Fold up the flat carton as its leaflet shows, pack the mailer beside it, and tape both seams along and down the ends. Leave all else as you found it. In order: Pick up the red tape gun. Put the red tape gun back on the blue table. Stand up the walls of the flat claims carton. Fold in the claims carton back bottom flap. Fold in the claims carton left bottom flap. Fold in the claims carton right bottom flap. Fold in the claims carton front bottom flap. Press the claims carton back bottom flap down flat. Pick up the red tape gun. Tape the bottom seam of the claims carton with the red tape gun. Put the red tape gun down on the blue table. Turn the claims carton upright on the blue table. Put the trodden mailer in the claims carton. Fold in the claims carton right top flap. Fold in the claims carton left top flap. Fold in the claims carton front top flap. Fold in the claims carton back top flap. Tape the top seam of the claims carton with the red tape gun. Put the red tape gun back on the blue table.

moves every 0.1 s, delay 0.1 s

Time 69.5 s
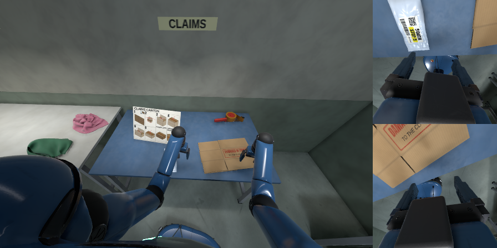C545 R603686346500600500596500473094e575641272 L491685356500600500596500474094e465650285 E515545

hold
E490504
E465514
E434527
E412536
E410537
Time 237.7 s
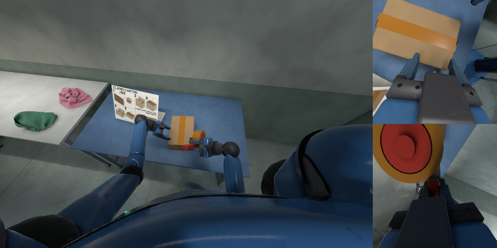C556 R510662322431562538500552415026e552648222 L472694356563577506508501400075e442642273 E488556

R558509528493511481500 L494496494501500500500
R558510527493511482500 L494496493501500500500
R558510526492510483500 L494496493501500500500
R557511526492509485500 L494497493501500501500
R556513527493509486500 L494497493501500501500
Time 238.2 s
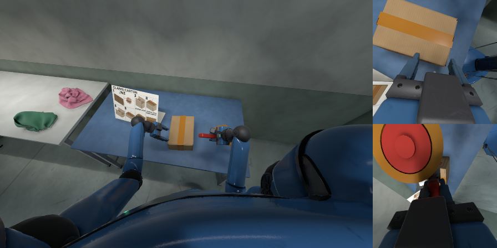C556 R542667336465586537496538408026e550652244 L468691352563577508508503400075e441644268 E488556

R556513526493508486500 L494496494501500500500
R556512526492506487500 L494497493501500500500
R555513526492506488500 L494497493501500500500
R554514526493505489500 L494497493501500500500
R553514526493505489500 L494497492501501500500
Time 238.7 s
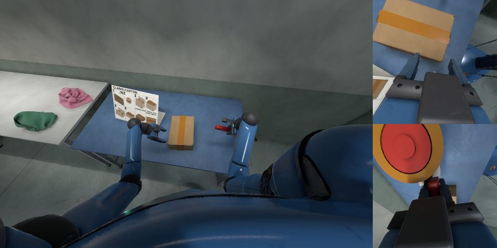C556 R573674351490596526490525404026e556651266 L465690348562578510508506401075e441646264 E488556

R553514527492504490500 L493497492501501500500
R553514527492503490500 L493496493501500500500
R552515528493503490500 L493497492501500500500
R550516528493503491500 L493497491501500500500
R547517528493502491500 L493496491501500500500
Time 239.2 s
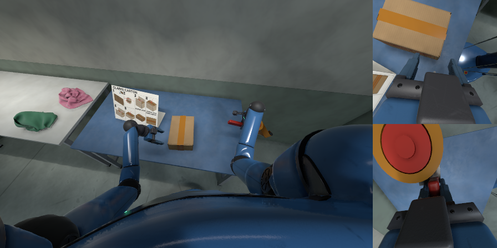C556 R602683366508599511486512402026e567644287 L461688344562578511508508401075e440647259 E488556

R544517528493502490500 L492495492501500500500
R537515526494502490500 L492496492501500500500
R528512522496502491500 L493496493
R516507514498502493500 L495497495
hold
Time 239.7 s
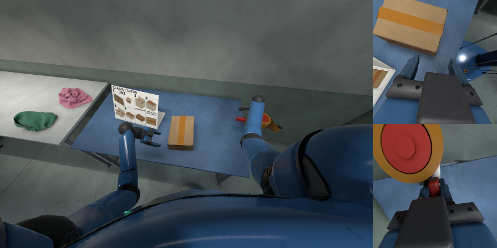C556 R623694380522598498482502402026e577628309 L457686340562578513508510401075e440649255 E488556

R500498500 L500499498
hold
hold
hold
R500498500499500498500
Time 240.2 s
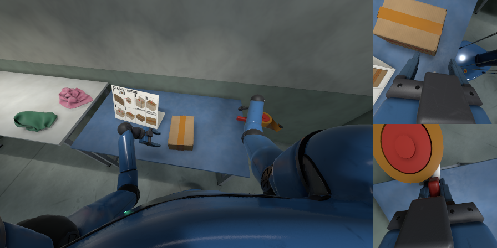C556 R625694382524597497481502402026e578626311 L457685340562578512508510401075e440649255 E488556

R501498498
hold
hold
hold
hold
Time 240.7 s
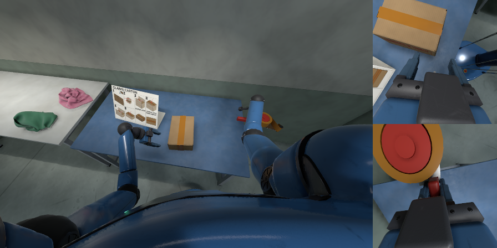C556 R625694381525597496481501402026e578626311 L457685339562578512508509401075e440649255 E488556

R500502500e500504500 L499504500e500504500
R500509500e500512500 L499511500e500512500
R499516500e500519499 L500518500e500519499
R500521500e500521500 L500523499e500521499
R500524500e500520500 L500526499e500521499
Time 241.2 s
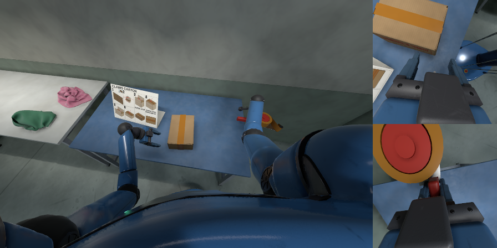C556 R625694381525597496481501402026e578626311 L457686340562578512508510401075e440649255 E488556

R500521499e500520500 L500523500e500520499
R500518499e500520499 L500519500e500519500
R500516500e500520499 L499517499e500519500
R500516500e500520500 L499518499e500520499
R499517500e500521500 L500519499e500520499
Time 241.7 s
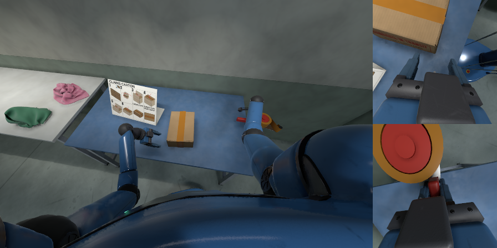C556 R625696381525597496481501402026e578626311 L457687339562578512508509401075e440649255 E488556

R499517500e500521499 L500519500e500520500
R500518499e500521499 L500519500e500520500
R500516499e500520499 L499517500e500520500
R500512499e500521499 L499513499e500519500
R500505500e500515499 L500507499e500514500
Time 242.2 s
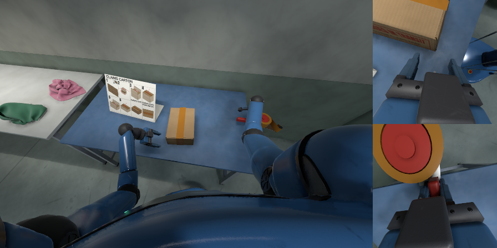C556 R625696381525597496481501402026e578626311 L457687339562578512508509401075e440649255 E488556

hold
hold
hold
hold
hold
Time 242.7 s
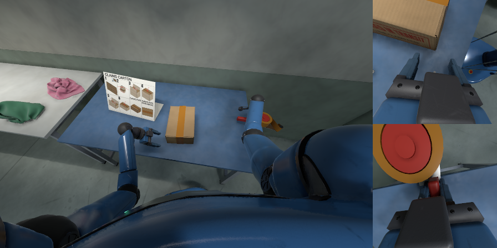C556 R625694381525597496481501402026e578626311 L457686340562578512508510401075e440649255 E488556

B502500501
B505500504
L499500500 B510501507
B516501510
B520501512
B524502515
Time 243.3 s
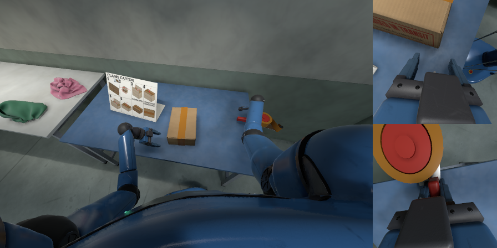C556 R625694381525597497481501402026e577626311 L457685340562578513508510401075e439649256 E488556

B527502517
B530502519
B532502521
B534503522
B534503522
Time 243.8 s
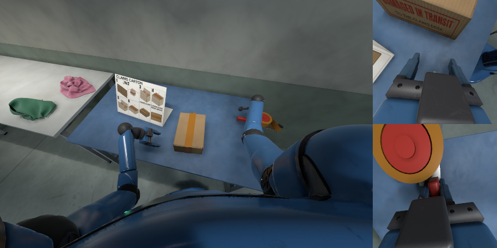C556 R625694381525597496481501402026e578626311 L457685340562578512508510401075e439649255 E488556

B534503522
B534502522
B532502521
B530502520
L500499499 B527502518
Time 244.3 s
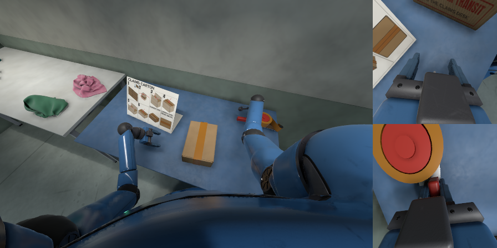C556 R625694381525597496481501402026e578626310 L457686339562578512508509401075e440649255 E488556

B524502515
B520502512
B516501510
B511500507
B505500504
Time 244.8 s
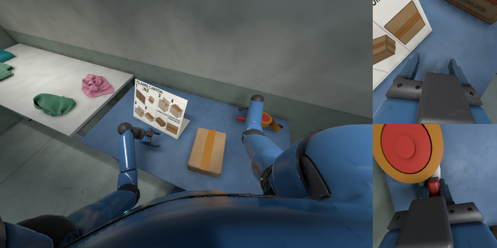C556 R625694381525597496481501402026e578626310 L457686339562577512508509401075e440649255 E488556

hold
hold
hold
hold
hold
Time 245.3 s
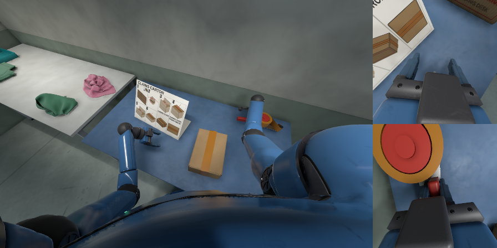C556 R625694381525597497481501402026e578626311 L457685340562578512508510401075e440649256 E488556

R499488498 L504503495497500499500
R499480496 L509506490495500499500
R500493497 L508505491496500499500
R500513498 L504502494
R500520499 L502501498499500500500
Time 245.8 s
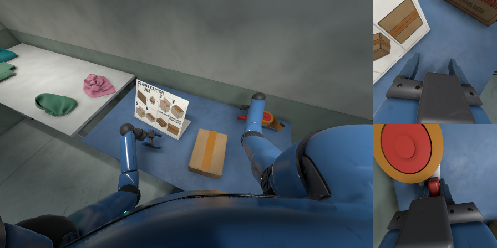C556 R625691380525597497481501402026e577627309 L460687337563577508508504400075e440649254 E488556

R500517501
R500513501
R499508500
hold
R499500499
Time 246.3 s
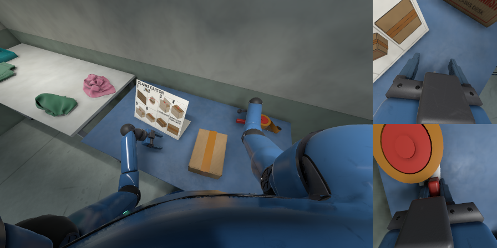C556 R625700380526596496481501402026e578626311 L460688336563577507508503400075e441649254 E488556

hold
hold
R500501500501500502530
hold
hold
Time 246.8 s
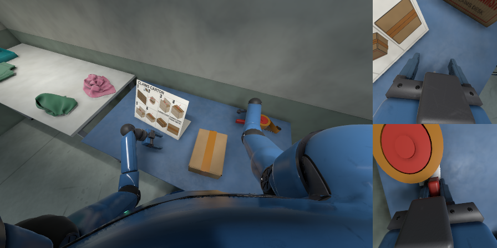C556 R625700380526596496481501402026e578626311 L460688336563577508508503400075e441649254 E488556

R500500500
hold
R500500500500500500500
R499498500
R496487501
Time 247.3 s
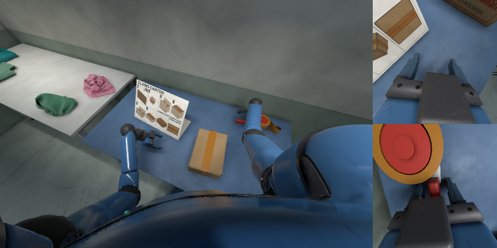C556 R625700380525597497481501402056e578626311 L460688336563577508508503400075e441649254 E488556

R493475501
R491463501
R490456499500500500516 L500498498501500500508
R494460494503500501500 L501488493503500501500
R500468487506500502538 L502476487506500501519
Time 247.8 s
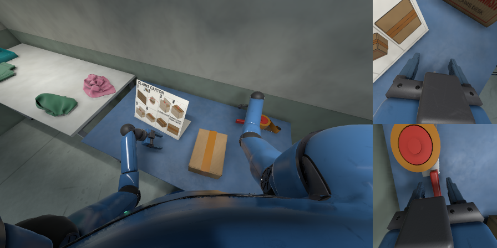C556 R621685380525597497482502402056e575629308 L460688336563577508508504400075e441649254 E488556

R505468481509500502500 L503468482510500502500
R506465480511500502500 L504464479512499502500
R504469482509500502500 L504467481510500502500
R503476485506500502500 L502475486506500501500
R502487492503500501500 L501487494503500500500
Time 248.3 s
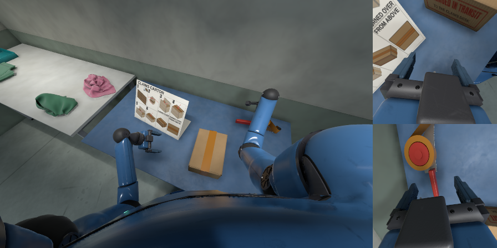C556 R622666372522597514482518403094e575637298 L462671327560577522508521403094e443652241 E488556

hold
hold
L500500500
hold
hold
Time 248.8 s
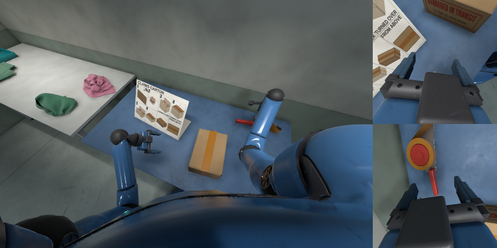C556 R623663370521596516482520404094e575638295 L462668325560577524508524403094e444652239 E488556

hold
hold
hold
hold
hold
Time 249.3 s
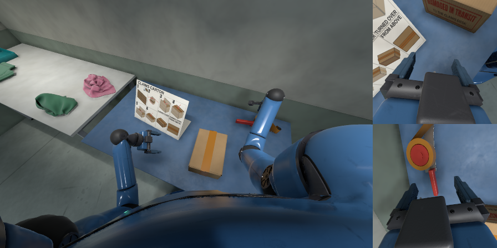C556 R623663370521596516481520404094e575638295 L462668325560577524508524403094e444652239 E488556

hold
hold
hold
hold
hold
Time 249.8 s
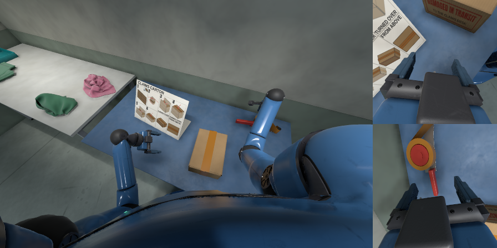C556 R623663370521596516481520404094e575638295 L462668325560577524508524403094e444652239 E488556

done
